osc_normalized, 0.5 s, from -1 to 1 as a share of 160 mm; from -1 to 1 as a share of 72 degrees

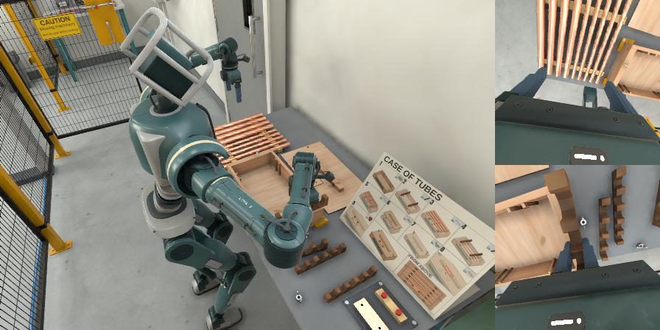R 337 -305 141, -1 -1 -100, -4 -100 1, 20. L 360 298 298, 1 3 -100, -2 -100 -3, 110. Base. Camera -55 -860 941, 27 70 -66, 90 -42 -8

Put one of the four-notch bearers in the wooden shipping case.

[-0.047, 0.584, -0.101, 0.004, -0.001, 0.020, 0.82, 0.000, 0.000, 0.000, 0.000, 0.000, 0.000, -1.00, 0.000, 0.000, 0.000]
